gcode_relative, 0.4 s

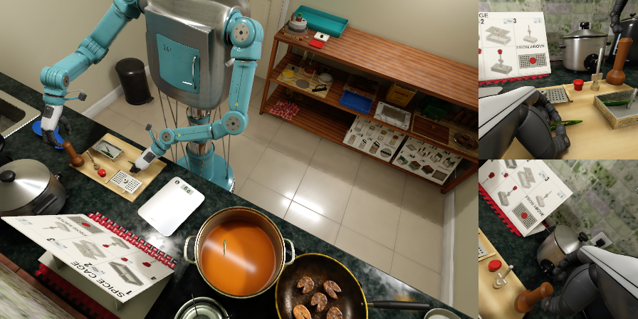R 541 -238 1029, 0 0 -100, 98 19 0, 43, tips 15 18 124, 23 76 125, 7 76 125. L 429 -36 868, 10 -60 -79, -99 -16 -1, 0, tips 18 -34 106, 19 -54 107, 6 -44 70. Base. Camera 828 612 1841, -55 -23 -80, -49 87 9

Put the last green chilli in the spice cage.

T1 G91 G1 X0.0 Y0.0 Z0.0 A0.0 B0.0 C0.0 S43.6
T2 G91 G1 X-0.3 Y-2.7 Z23.7
T2 M100 (thumb) 0.0 1.7 0.3
T2 M100 (index) -0.1 -1.4 0.8
T2 M100 (middle) 0.1 -0.2 -3.5
